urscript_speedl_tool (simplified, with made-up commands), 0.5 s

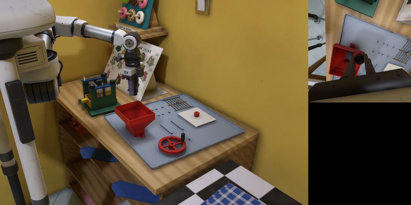R -87 533 1150, 1 100 0, 44 0 90, 25. Base. Camera 693, 0 46 89, 100 -1 0

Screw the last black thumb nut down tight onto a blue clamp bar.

speedl(in_tool([0.229, 0.044, -0.028, 0.00, 0.00, -0.60]), a=5)
rq_move(255)
set_base([0.000, 0.000, 0.000])
